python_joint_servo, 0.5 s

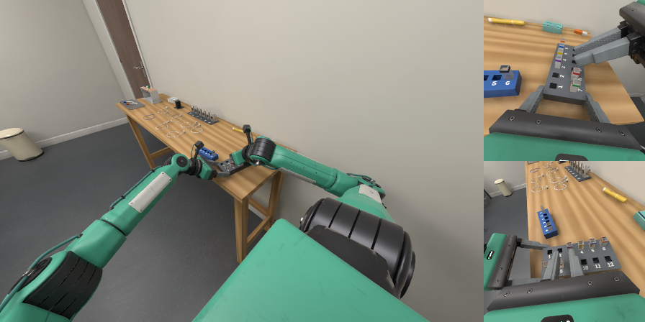R joints -10 62 15 134 -146 71 43, 523 -459 75, 79 -15 -59, -18 -98 0, 19. L joints 69 -18 -78 51 104 -46 129, 552 -404 20, -16 -83 -53, -98 19 1, 80. Torso joints 520. Camera 113 -66 503, 53 -57 -62, -73 -68 0
right.servo_j([-0.178, 1.076, 0.260, 2.334, -2.541, 1.241, 0.757])
right.gripper.move(0.019)
left.servo_j([1.207, -0.322, -1.357, 0.888, 1.816, -0.807, 2.259])
left.gripper.move(0.080)
torso.move(0.520)

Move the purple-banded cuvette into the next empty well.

right.servo_j([-0.230, 1.061, 0.319, 2.319, -2.524, 1.213, 0.718])
left.servo_j([1.204, -0.321, -1.354, 0.888, 1.818, -0.806, 2.255])
left.gripper.move(0.070)
